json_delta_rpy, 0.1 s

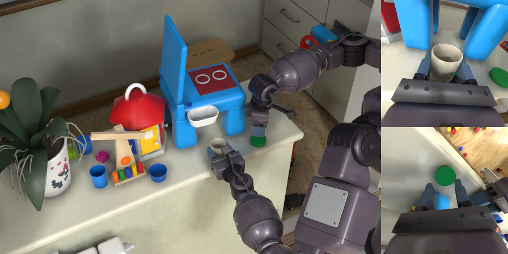R 469 285 941, 0 0 -100, -78 63 0, 42. L 471 439 908, 100 -7 -3, -7 -100 -1, 49. Camera -467 952 2064, 65 -29 -70, -44 -90 -4

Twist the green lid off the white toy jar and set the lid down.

{"right": {"position": {"x": -0.4, "y": 0.5, "z": -6.4}, "rotation": {"roll": 0.0, "pitch": 0.0, "yaw": -1.0}, "grip": 0.68}, "left": {"position": {"x": 0.5, "y": 2.2, "z": -0.6}, "grip": 0.43}}
